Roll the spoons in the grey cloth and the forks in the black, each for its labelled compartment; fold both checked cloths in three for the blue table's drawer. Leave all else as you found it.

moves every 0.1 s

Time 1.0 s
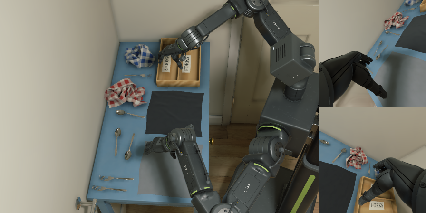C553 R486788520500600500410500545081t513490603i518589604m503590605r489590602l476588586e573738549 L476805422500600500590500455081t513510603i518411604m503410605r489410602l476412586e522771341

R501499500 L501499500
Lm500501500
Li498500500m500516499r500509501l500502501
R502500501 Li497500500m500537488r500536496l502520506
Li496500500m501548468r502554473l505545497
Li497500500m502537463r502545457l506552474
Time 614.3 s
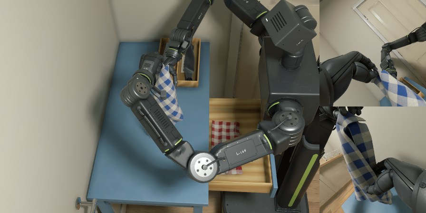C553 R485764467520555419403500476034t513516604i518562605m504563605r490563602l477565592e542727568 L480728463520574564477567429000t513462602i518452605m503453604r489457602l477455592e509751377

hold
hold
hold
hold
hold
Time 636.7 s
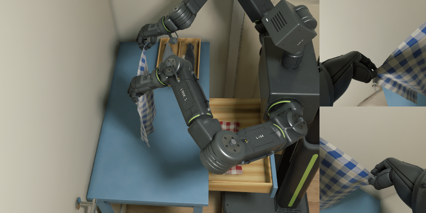C553 R465741498475597504405474517000t513538602i518549605m503548604r490545602l476547592e549696549 L460741442474597502596526492000t513462602i518452605m503453604r489457602l477455592e522717369

R494500501500500501500 L494500500500500501500e500497503
R486501502501500502500 L485501501500500502500e501493506
R472502503501500504500 L472501502501500504500e498492511
R462502504501500505500 L462502504501500505500e493497514
R456503505501500506500 L456502504501500506500e488502517
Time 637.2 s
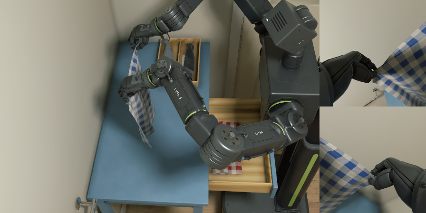C553 R455742499471596505406471517000t513538602i518549605m503548604r490545602l476547592e545698547 L451742443471596503595529492000t513462602i518452605m503453604r489457602l477455592e522715372

R455504505501500506500 L455503504500500507500
R457505505501500507500 L457504503500500507500
R460505504501500507500 L460505503500500507500
R462506504501500506500 L462507503501500506500
R464508504501500506500 L464508503501500506500
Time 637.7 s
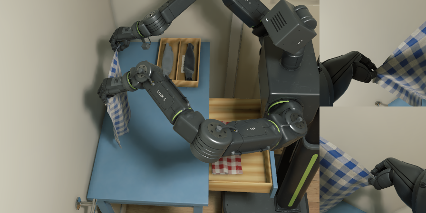C553 R437744500464593507408463516000t513538602i518549605m503548604r490545602l476547592e536704541 L432744444463593503593537492000t513462602i518452605m503453604r489457602l477455592e516718379

R470510503e479522493 L470511503
R478512503500500504500e482521496 L477512502500500504500
R489515502 L488514501500500502500
R498517501500500501500 L498517500e497506502
R506520500500500499500 L506519499500500499500
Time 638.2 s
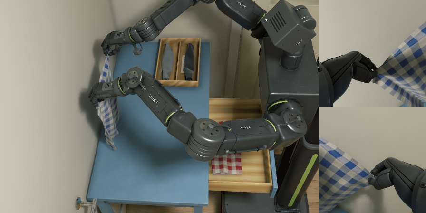C553 R430750501461592507410460516000t513538602i518549605m503548604r490545602l476547592e530710539 L425750445460592503591540492000t513462602i518452605m503453604r489457602l477455592e512722383

R510521499500500497500 L510521499500500497500
R515522499499500496500 L514521498500500496500
R519521499499500495500 L519521498500500495500
R526520499499500495500 L527520497499500495500
R532519498499500494500 L533519497499500494500
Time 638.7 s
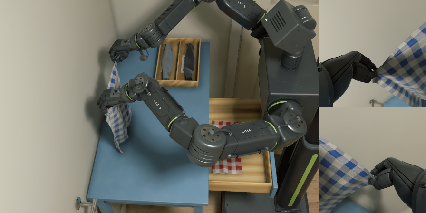C553 R437759501466594506407466516000t513538602i518549605m503548604r490545602l476547592e531711542 L432759444466594503593534492000t513462602i518452605m503453604r489457602l477455592e513724379

R537518498499500494500 L536519497499500493500
R537518497498500493500 L537518497500500493500e506500487
R536518498499500493500 L535518497500500493500
R534518497499500493500 L534518496499500493500
R533518497499500493500 L533518497499500493500e506497492
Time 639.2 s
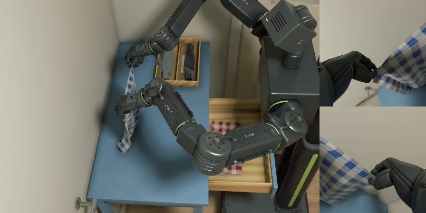C553 R452767499474597505405474516000t513538602i518549605m503548604r490545602l476547592e534710548 L447767443474597503596526491000t513462602i518452605m503453604r489457602l477455592e516725373

R532517497499500493500 L532518497499500493500e506496493
R532517498499500493500 L532517497499500494500
R532517498499500494500e505498506 L532518497499500493500
R532518498499500494500 L532518497499500493500
R532518498499500494500 L532518497499500493500
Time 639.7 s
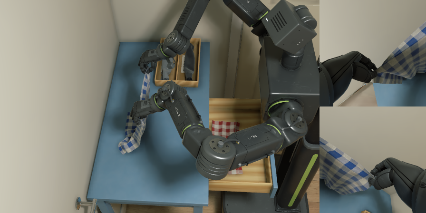C553 R465775498483598503403483517000t513538602i518549605m503548604r490545602l476547592e537710551 L460775442483599502598517491000t513462602i518452605m503453604r489457602l477455592e518724369

R533520498499500493500 L533520497499500493500
R534523497499500493500 L534523497499500493500
R536525497499500492500 L536526497499500492500
R537527497499500492500 L537527496499500492500e501506495
R536527497498500492500 L536526496499500492500e501506496
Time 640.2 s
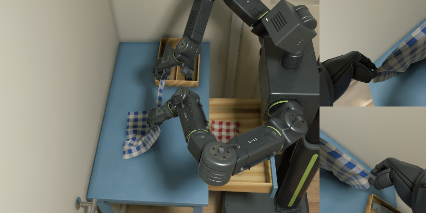C553 R479785497493600501402493517000t513538602i518549605m503548604r490545602l476547592e538712554 L475786441493600501599507491000t513462602i518452605m503453604r489457602l477455592e519727366

R534525497498500493500 L533524497499500493500e500505497
R527520498499500494500 L526520498500500494500e500503499
R520514499 L519514498500500496500e500499501
R511508500500500497500 L511508499
R506503500 L506503499
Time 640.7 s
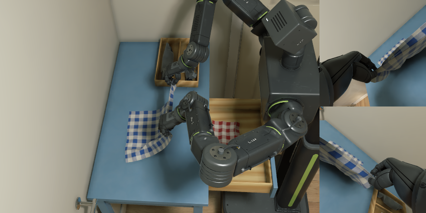C553 R489792496499600500401499517000t513538602i518549605m503548604r490545602l476547592e537714555 L484793440499600500600501491000t513462602i518452605m503453604r489457602l477455592e520727365

hold
hold
hold
hold
hold
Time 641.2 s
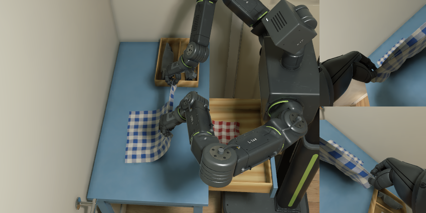C553 R489792496500600500401500517000t513538602i518549605m503548604r490545602l476547592e537714555 L484793440500600500600500491000t513462602i518452605m503453604r489457602l477455592e520727365

hold
hold
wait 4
R503502500 L504503500
R506505500 L508507500500499499500
R510511500500500499500 L513513499
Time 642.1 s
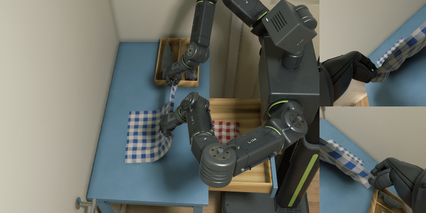C553 R490793496500600500401500517000t513538602i518549605m503548604r490545602l476547592e537714555 L485794440500600500600500492000t513462602i518452605m503453604r489457602l477455592e519728365

R513515500 L517519499500498498500
R516519500499499498500e495508498 L521524499
R518522499499499498500 L523527499499498498500e493505507
R518523499 L523527499499498498500e492502511
R517522499500499498500 L521526499e492501512
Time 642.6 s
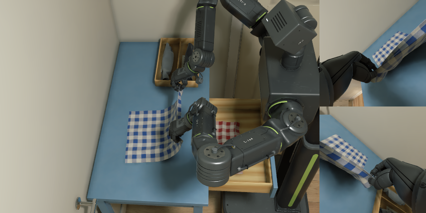C553 R496802496502600499401502516000t513538602i518549605m503548604r490545602l476547592e535717555 L493804439503600500600497494000t513462602i518452605m503453604r489457602l477455592e517731367

R515521499 L518524499500499499500e493506508
R513520499 L516522499500499499500
R513520499500500499500 L514521499500499498500
R513520499 L513520499
R512520500499500499500 L512520499500499499500
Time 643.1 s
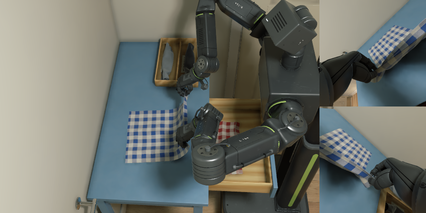C553 R501811495504600500401504516000t513538602i518549605m503548604r490545602l476547592e531723554 L499814439504600500600495495000t513462602i518452605m503453604r489457602l477455592e514735370

R511520500 L511520499
R509520500500500499500 L510520499
R508520500 L508519499
R506520500 L506518499e495511505
R505519499 L504518499
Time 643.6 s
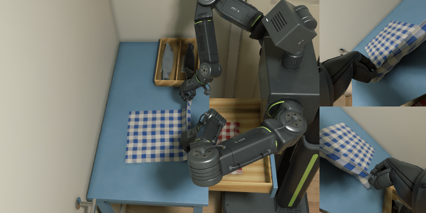C553 R504820495505600500401505515000t513538602i518549605m503548604r490545602l476547592e528729553 L503822439505600500600495496000t513462602i518452605m503453604r489457602l477455592e512741372

R504519500 L503518500
R504520500 L503517500
R503519500 L503516500
R501519500 L501516500
R497519500500500501500 L497516499
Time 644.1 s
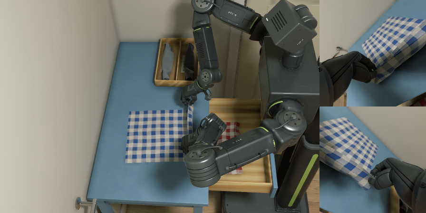C553 R505828495505600500401505516000t513538602i518549605m503548604r490545602l476547592e525736551 L503829439505600500600495496000t513462602i518452605m503453604r489457602l477455592e510746374

R491519500500499502500 L492516499500500502500
R484517500500499504500 L486515499500500504500
R479515500500498505500 L482513499500500505500
R475511500500498505500e498513499 L479510499501500505500
R473508500501498505500e500515504 L478507499501499504500
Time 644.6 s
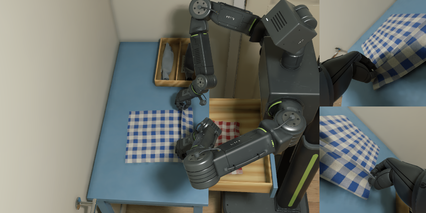C553 R497835495500600500401500513000t513538602i518549605m503548604r490545602l476547592e523742550 L496835439500600500600500496000t513462602i518452605m503453604r489457602l477455592e510751375

R472505499501497505500e502518507 L477504499500499504500
R472504500500497505500e503518508 L476503500500500504500
R472503500500497505500e502514506 L477502500
R473502500500497505500e502515505 L478502500500500503500
R475502500500497504500e502515505 L480501499
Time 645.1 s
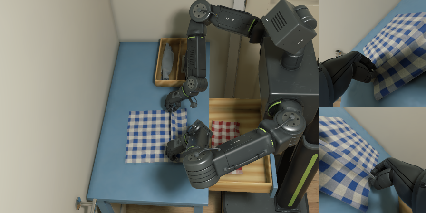C553 R485837494494600501401494509000t513538602i518549605m503548604r490545602l476547592e523749552 L486837439496600500600504497000t513462602i518452605m503453604r489457602l477455592e510751375

R476501500500496504500e502513504 L481501499500500503500
R480500501500497504500 L484501500
R484500501500497504500 L488500500
R490499501
L498499500
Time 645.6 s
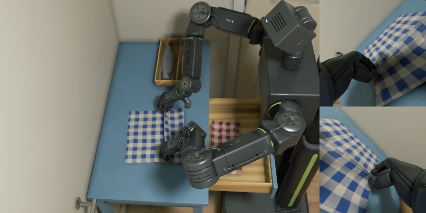C553 R477837495490599501401490505000t513538602i518549605m503548604r490545602l476547592e524752553 L480837438493600500600506496000t513462602i518452605m503453604r489457602l477455592e509752375

hold
R501499500
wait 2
R500501500 L500501500
R500503500 L500503500e502508496
R499505500 L499505500e503513494
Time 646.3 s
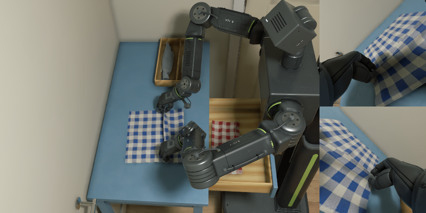C553 R477838495489599501401489505000t513538602i518549605m503548604r490545602l476547592e524752552 L480838439493600500600507496000t513462602i518452605m503453604r489457602l477455592e509752375

R499506500 L499506499
R499506500 L499506499
R499505500 L499506499
L499503500t501493498i499508497m501501500r500499500l500499500
R500501500 Lt500503501i499502499m501499501r500495500l500495500
